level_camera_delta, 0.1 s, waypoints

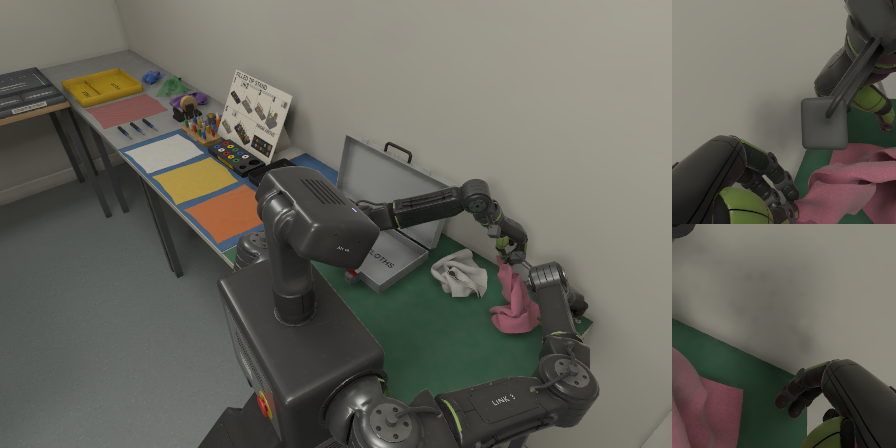R 527 891 737, 0 100 -1, 90 0 44, 55, tips 15 12 124, 24 82 126, 6 82 125, -10 40 66, -21 39 60. L 422 802 855, 1 100 1, -100 1 -2, 0, tips 17 -49 122, 23 -62 124, 4 -52 124, -10 -43 56, -22 -42 51. Base. Camera 937, -1 62 79, 100 2 0

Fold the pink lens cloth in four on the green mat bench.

R499501500500501500499t500500500i500500500m500500501r500500500l501500499 L498487499500500500500t502476486i498511496m500512494r500500500l500500500 B500500500
